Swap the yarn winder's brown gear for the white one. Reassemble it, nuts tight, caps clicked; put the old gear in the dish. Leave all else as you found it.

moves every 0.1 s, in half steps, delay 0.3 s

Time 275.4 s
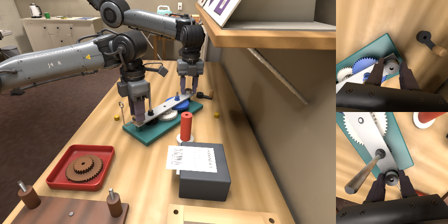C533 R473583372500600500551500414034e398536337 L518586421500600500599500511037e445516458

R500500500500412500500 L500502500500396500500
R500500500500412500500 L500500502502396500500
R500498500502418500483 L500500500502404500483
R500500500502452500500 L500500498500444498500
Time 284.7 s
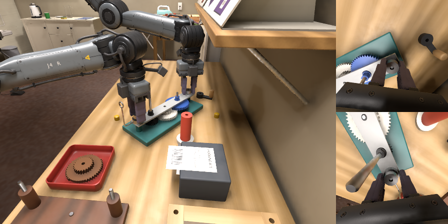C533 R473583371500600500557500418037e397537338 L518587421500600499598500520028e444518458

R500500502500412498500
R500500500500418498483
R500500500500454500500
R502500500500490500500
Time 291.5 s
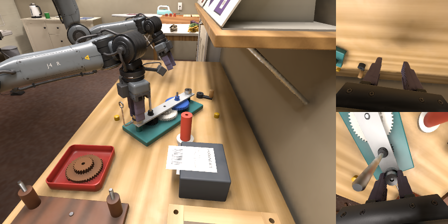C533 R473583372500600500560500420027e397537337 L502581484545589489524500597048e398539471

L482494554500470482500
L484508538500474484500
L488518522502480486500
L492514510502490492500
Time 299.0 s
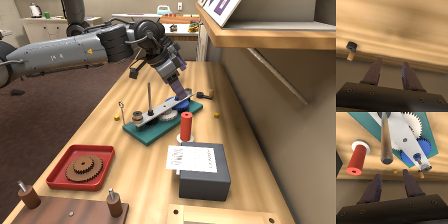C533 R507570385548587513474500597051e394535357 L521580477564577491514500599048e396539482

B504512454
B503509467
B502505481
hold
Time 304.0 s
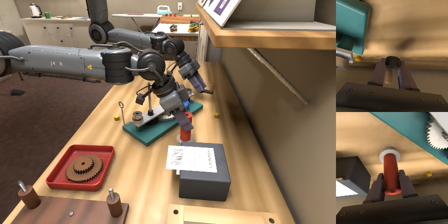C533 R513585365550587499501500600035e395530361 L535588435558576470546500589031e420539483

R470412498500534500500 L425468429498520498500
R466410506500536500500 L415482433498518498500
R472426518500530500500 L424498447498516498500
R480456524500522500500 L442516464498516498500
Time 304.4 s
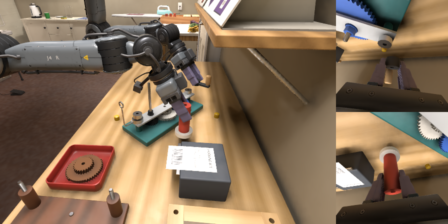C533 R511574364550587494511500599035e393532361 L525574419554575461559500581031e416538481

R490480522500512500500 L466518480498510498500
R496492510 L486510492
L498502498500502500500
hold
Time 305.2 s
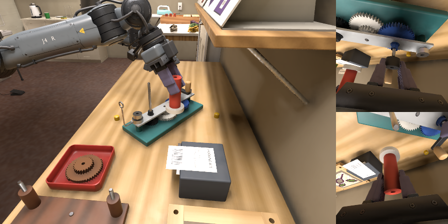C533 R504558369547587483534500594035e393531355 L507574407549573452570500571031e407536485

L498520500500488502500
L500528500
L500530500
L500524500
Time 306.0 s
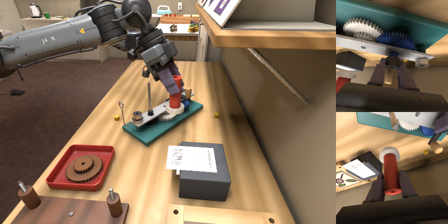C533 R504558369547587483534500594035e393531355 L507581407552573456564500577031e406536485

R500496500 L500502500
R496476500 L500508500
R488450502500498500500 L500514500500500500516
R468432512 L500512500
R446426526500498500500
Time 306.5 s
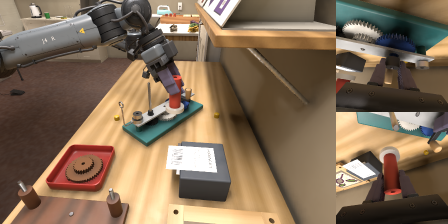C533 R504558369547587483534500594035e393531355 L507582407552574456564501577031e407536485

R432434543
R428450551
R442482544500502502500
R462510530500504502500
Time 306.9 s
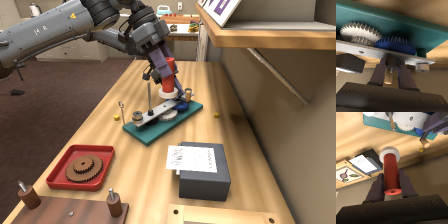C533 R499546371548586484533500594035e392531353 L508584406552573456564501577031e407536485

R482514516
L500494500
R500502500 L500472500
L504448498502498500500
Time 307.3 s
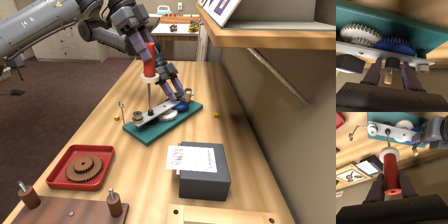C533 R485539381547587483534500594035e390530347 L507584407552574456564501577047e407536485

L526430490502490500500
L552426482502482502489
L580456473504480508500
L600496473508484514500
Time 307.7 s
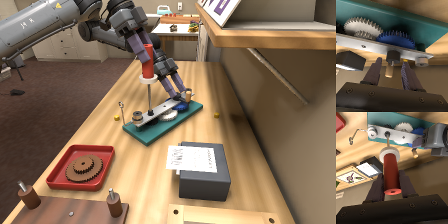C533 R484540381547587483534500594035e389530347 L508578407552574457564500577047e407536485

L604532479514492518500
L594560485516500524500
L580582491518506530500
L564590495522510532500
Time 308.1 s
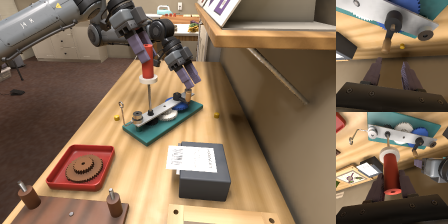C533 R484540381547587483534500594035e389530347 L524570402552578467553501585043e423540473

L542584498522512530500
L522570500518510526500
L506540500510504516500
hold
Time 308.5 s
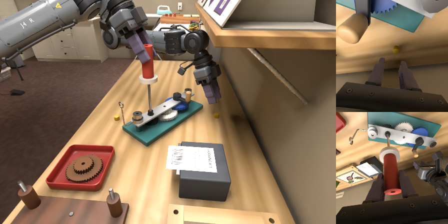C533 R484540381547587483534500594035e389530347 L542586399533592478556500583036e445537457

L498502500
hold
R500502500 L500502500
R500514500 L500520502
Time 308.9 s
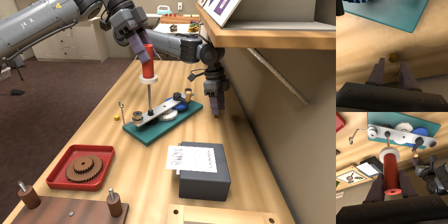C533 R484540381547587483534500594035e389530347 L545595399520597485559500580036e455533452

R500528500 L500536502500502500464
R500534500 L500526500
R500532500
R500520500
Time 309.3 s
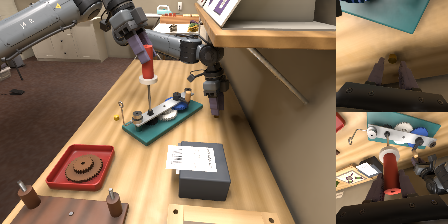C533 R484541381547587483534500594035e389531347 L545597399521597485559500580036e455533452

R498508502
hold
R500500500
hold
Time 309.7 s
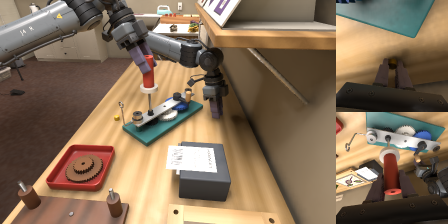C533 R484547381547587483534500594035e386531346 L545601399520597484560500580019e456533452

L500496500
L500472500
L500444500
L500434500500498500500
L500442500
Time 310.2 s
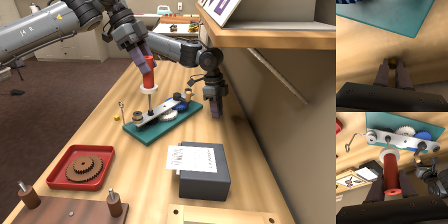C533 R484548381547587483534500594035e386531346 L545601399520597484560500580019e456533452

L500466500
hold
hold
hold
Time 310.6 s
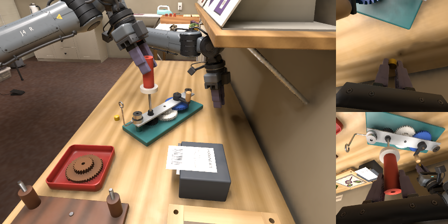C533 R484548381547587483534500594035e386531346 L545588399521597484559500580019e455534452

R500512500
R500530500
R500550500
R500564500
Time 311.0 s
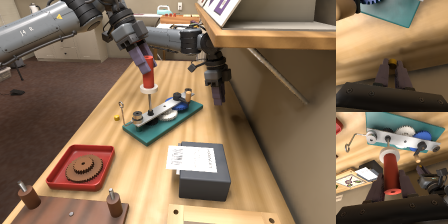C533 R484548381547587483534500594035e386531346 L545586399521597484559500580019e455534452

R500564500
R500558500
R500542500
R500526500
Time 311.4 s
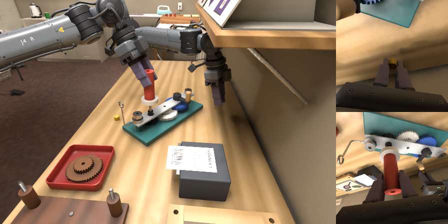C533 R484560381547587483534500594035e383532346 L545586399521597484559500580019e455534452

R500510500
hold
hold
R500508500 L486488510498502496500
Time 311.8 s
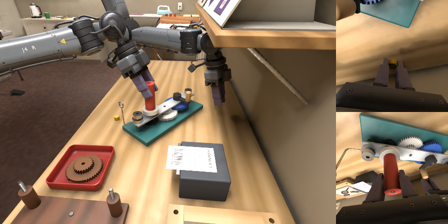C533 R484568381547587483534500594035e381533346 L545586399521597485559500580019e455534452

R502516500500500500515 L468474522494504492500
R500512502 L442474536494506492500
L424474545494506492500
L410476545494506494500
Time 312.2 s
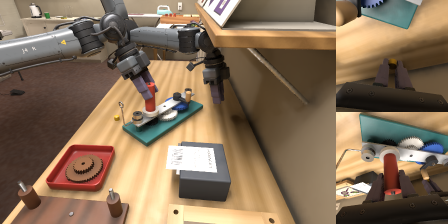C533 R484569381547587483534500594035e381533346 L544585400522596484560500580019e453535453

L406476539496504496500
L404476519502500500500
R500500500 L406476499506496506500
L428490481508494512500
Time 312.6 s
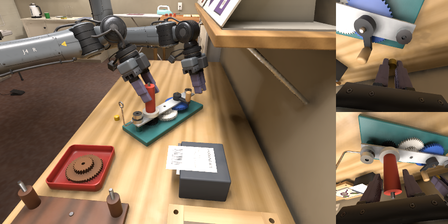C533 R484570382547587483534500594050e381533346 L528579409527594478563500577019e433539460

R500496500 L456508474508492514500
R502474498 L480510482
R496454500500498500500
R468454510502492502500 L500500498
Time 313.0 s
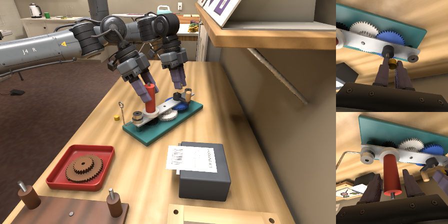C533 R484570382547587483534500594050e381533346 L508575409523596482561500579019e424540472

R436474519502484504486
R418514527500478504500 L498500500502500500500
R414550533500474504500
R418570537502470506500
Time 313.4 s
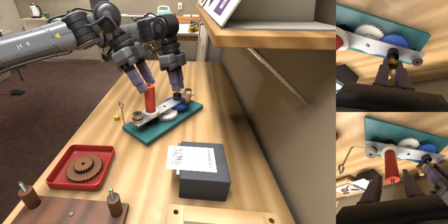C533 R479562383547587486530499595050e379534346 L507576407521596484560500580019e426540473

R424580539502468506500
R434588537500468506500
R446592530500470506500
R464582518500476504500e466500502
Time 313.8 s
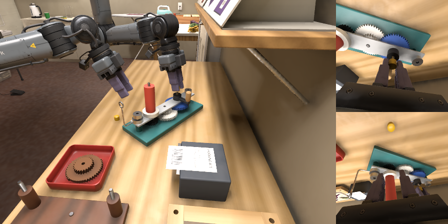C533 R463571389546589494513500599036e363536344 L506576407521597485560500580019e427540473

R478566508500484502500
R492536500 L502500498
hold
R500500500
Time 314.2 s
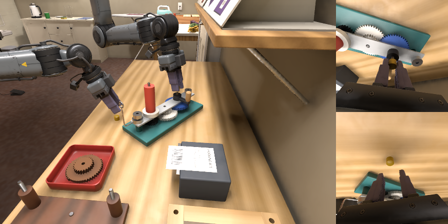C533 R451592396542591504489500599036e351536345 L506576407521597485560500580019e427540473

hold
R500502500
R500520500 L500504502
R500536500500498500464 L500508502498498500500
R500526498 L500516500
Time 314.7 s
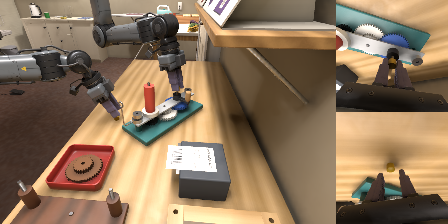C533 R450595396542591505488500599036e350536345 L507576407521597485560500580019e427540473

R500508498 L500522500
L502524500
L502524498
L502528498
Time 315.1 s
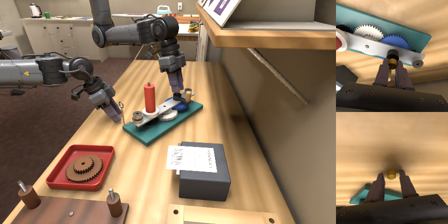C533 R450600396542591506487500599036e351536345 L506577408521596484559500581019e426540473

L504534498
L502534498
R500496498
R502474496500504500500
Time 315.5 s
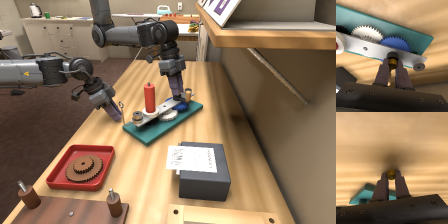C533 R450600396542591506487500599019e351536345 L507581407521596484559500581020e425540473

R508448494500510500500
R522424488500516500500
R538408484500518500500
R544404480500518500500
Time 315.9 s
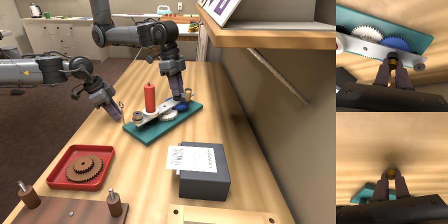C533 R450599396542591506487500599019e351536345 L507581407522596484559500581019e426540473

R546406478500518500500
R550406476498518500500
R552412478498520500500
R544436480500520500500
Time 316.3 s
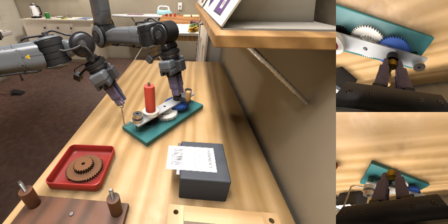C533 R457579392543590500501499600019e355537348 L507581407521596484559500581019e426540473

R532464484500520500500
R516486490
hold
R498500500
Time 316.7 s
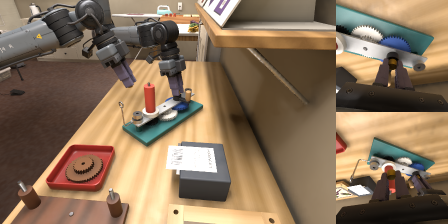C533 R468561388542591494515500599019e368538352 L507581407521596484559500581019e426540473

hold
L502532498
R498500498 L502524500
L500516500
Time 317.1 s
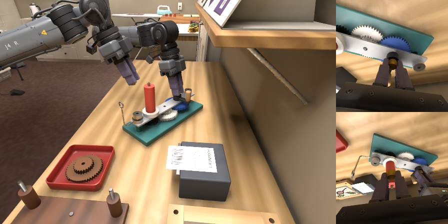C533 R470559387542590491520500598019e371537351 L507581407521596484559500581019e426540473

L500506500
L498498500
L498496502
hold
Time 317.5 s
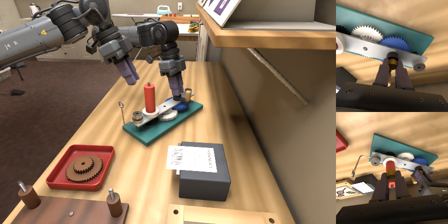C533 R470559387542590491520500598019e371537351 L507581407521596484559500581019e425540473

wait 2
R524480492 L498498502500500500517
R548464484500502502500 L498500502
R562474479
R560496480
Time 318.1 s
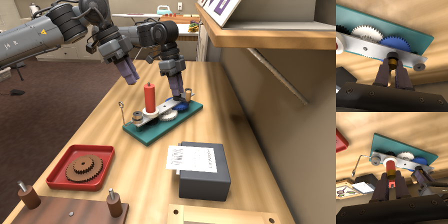C533 R471559386542591491520500598019e371537351 L507581407522596484559500581019e425540473

R538502486500500498500
R512502496
R500502500
L500496500
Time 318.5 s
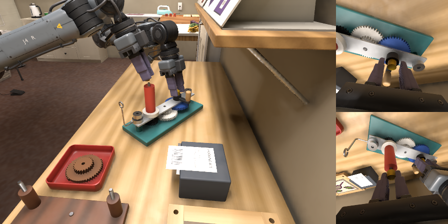C533 R483554382541591491521500598019e380536358 L507581408522596484559500581036e425540474

L500472498500502500500
L500444498498502496500
L496412498490504486500
L492396498484506480500
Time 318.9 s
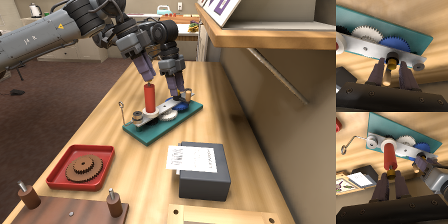C533 R484554382541591491521500598019e381536358 L506579408522596484559500581036e425540474

L488416496482508478500
L492448496482508478500
L494478498488504486500
L498494498
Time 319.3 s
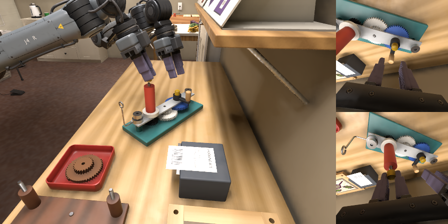C533 R484554382541591491521500598019e381536358 L505560407531591475562500578036e423540475

hold
hold
R500510500
R500518498
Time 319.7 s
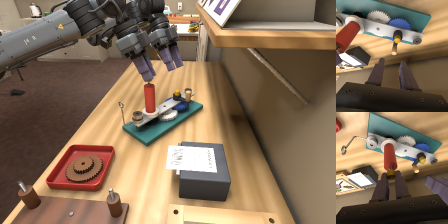C533 R484554382541591491521500598019e381536358 L504555407538587467564500576036e416539477

R500522498500502500500
R502520500
R504520500
R504522500
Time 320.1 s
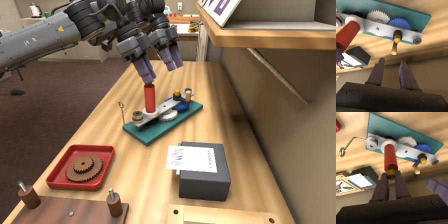C533 R484557382541591491521500598019e381536358 L504555407538587467564500577036e416539477

R506528498 L500500502
R508532498
R506532498
hold
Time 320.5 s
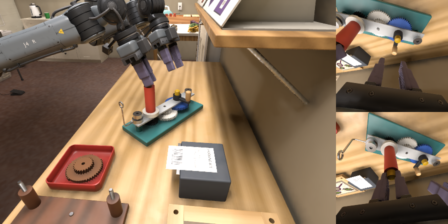C533 R484559382541591491522500598019e380536357 L504555406538587467564501576036e416539477

hold
R504522498
R502514500
R500506500
R498498500
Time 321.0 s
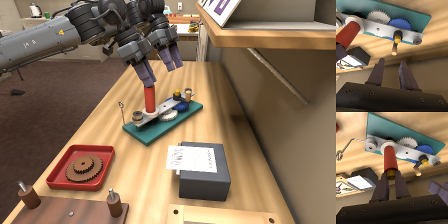C533 R484559382542590491522500598019e380536357 L504556407538587467564501576036e416539477

R498496500
hold
hold
R498498500500500500517
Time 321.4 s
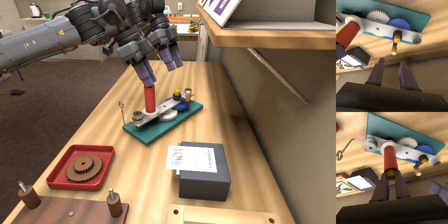C533 R484559382542590491522500598019e380536357 L504555407538587468564500577036e416539477

R498500500
hold
hold
hold
hold
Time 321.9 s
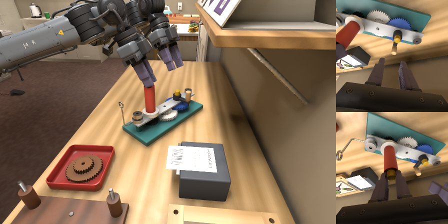C533 R484559382542590491522500598028e380536356 L504555407538587467564500577036e416539477

hold
R500496500
R500476498
R494456490
R468456462500498500500
R439470434
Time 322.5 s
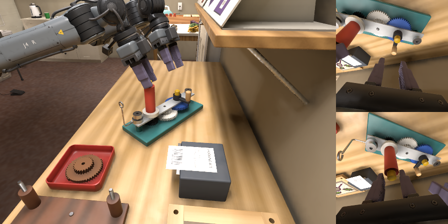C533 R484559382542590491522500598036e380536357 L504555407538587468564500577036e416539477

R425482419498502498500
R427486415498508496500
R427488413498514496500
R427490413498518496500
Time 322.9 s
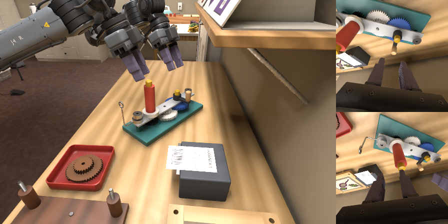C533 R479551376542590491521500598036e374538357 L504555407538587468564500576036e416539477

R427490409498524496500
R431494411498528494500
R445506426496528494500
R464516448496524496500
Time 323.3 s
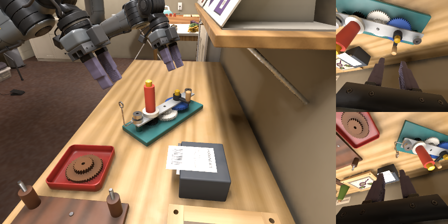C533 R463548357544589487528500596036e356539355 L504555407538587467564501576036e416539477

R482512472498514498500
hold
hold
hold
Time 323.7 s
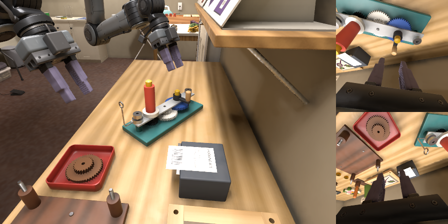C533 R448548338544587476548500588036e341536349 L504555407538587467564501576036e416539477

hold
hold
hold
hold
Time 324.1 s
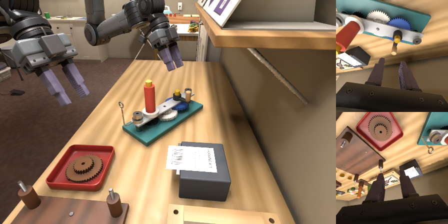C533 R448549337543587475550500587036e340536348 L504555407538587467564500577036e416539477

hold
hold
hold
hold
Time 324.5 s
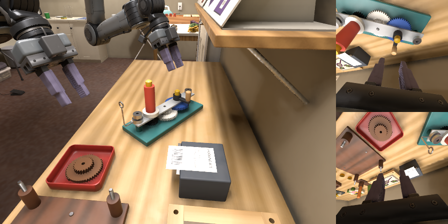C533 R448549337543587475550500587036e340536348 L504555407538587468564500577036e416539477

hold
hold
hold
hold
